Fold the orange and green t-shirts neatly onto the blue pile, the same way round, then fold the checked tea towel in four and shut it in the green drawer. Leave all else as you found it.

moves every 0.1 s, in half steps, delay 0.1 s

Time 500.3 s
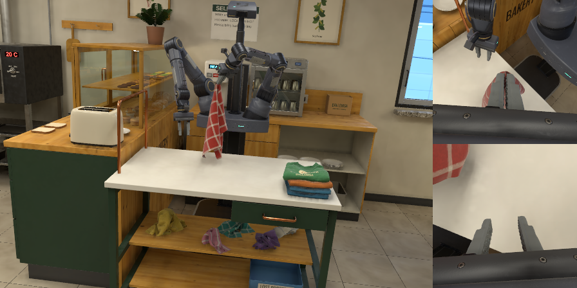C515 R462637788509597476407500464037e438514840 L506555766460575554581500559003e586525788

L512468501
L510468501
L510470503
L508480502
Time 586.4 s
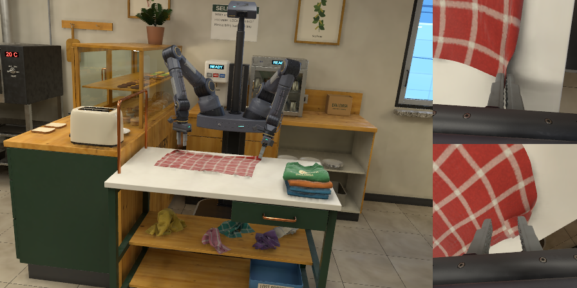C515 R459652789502600497422503563037e437525823 L573663780472594480515525596003e605532786

R509508527496464505500
R509508526497466503500
R506504516499480502500
hold
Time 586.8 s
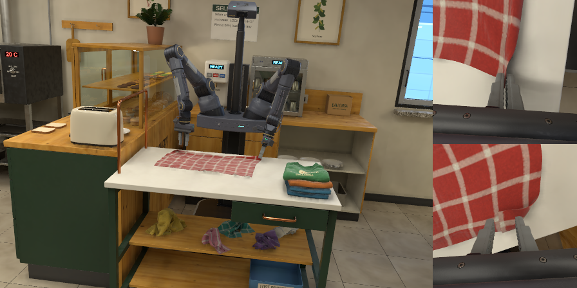C515 R461654795500600495409502540030e440524821 L573663780472594480515525596003e605532786

R501500502
hold
hold
R503524503507494506500
R505546504514490510500
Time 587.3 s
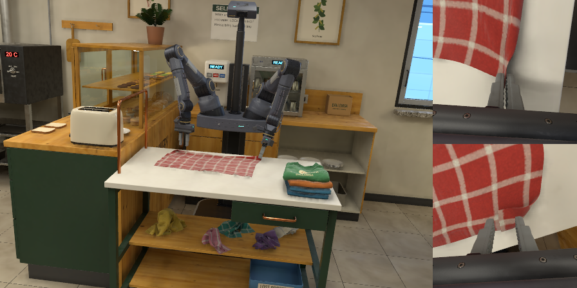C515 R461656795498600497408499539030e441526819 L573663780472594480515525596003e605532786

R506538502510492507500
R503522503e499524481
R499514502e495516490
R499514502
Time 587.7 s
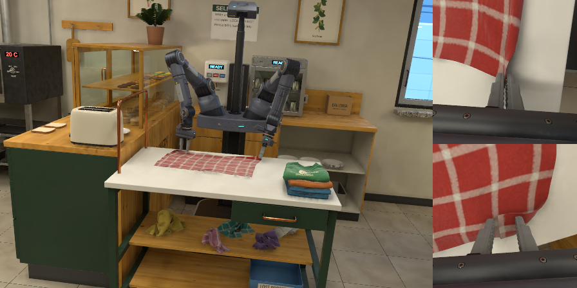C515 R462663795495600502407494535030e442531813 L573663780472594480515525596003e605532786

R499514502
R501512502500500500496
R499506502
R498502501500500500492
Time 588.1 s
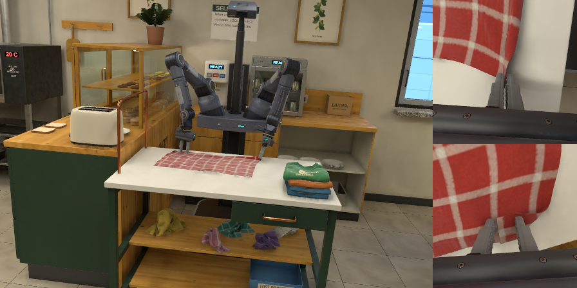C515 R462666795495600502407495535030e442533811 L573663780472594480515525596003e605532786

R497500503
R497500503500500500497
R495498503
R495498503500500500497
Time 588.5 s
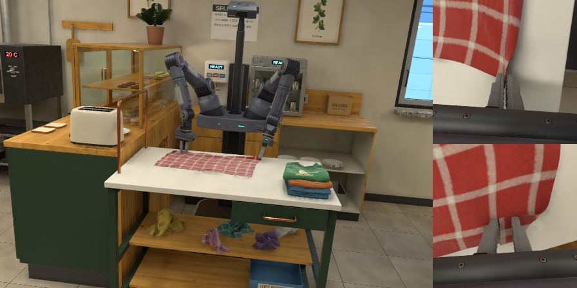C515 R461666795495600502407495535019e442534811 L573663780472594480515525596003e605532786

hold
R497500503500500500497
R497500503
R497500503500500500497
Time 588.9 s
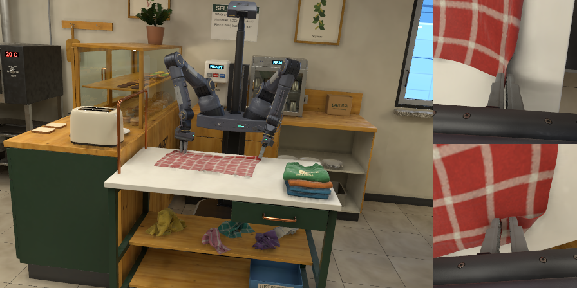C515 R460666796495600502407495535013e441534811 L573663780472594480515525596003e605532786

R497498503
R497498503498500499497
R497500503
R497502503500500500497
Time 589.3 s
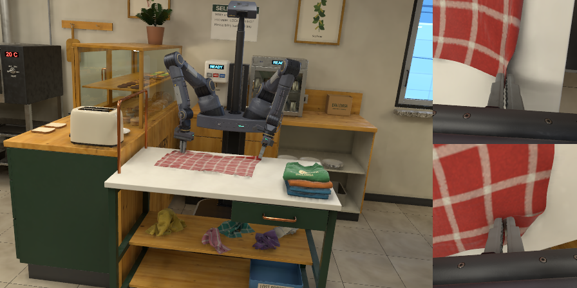C515 R459666796495600501407495535005e441533812 L573663780472594480515525596003e605532786

R497502503
R497504503
R497506503
R496506505
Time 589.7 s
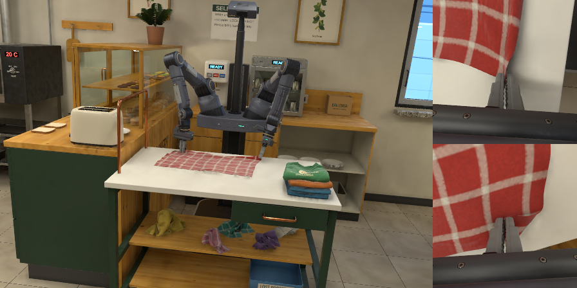C515 R459665796495600502407495535003e441533812 L573663780472594480515525596003e605532786

hold
R501508502500500500500
hold
hold
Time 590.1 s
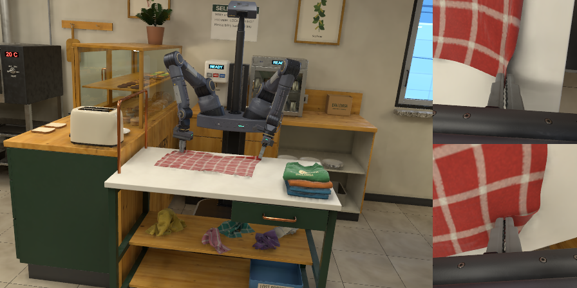C515 R458665796494600502407494535002e441533813 L573663780472594480515525596003e605532786

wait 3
R496498505499504498500
R493488509499508496500
R491480510499510496500
R489476509499510498500
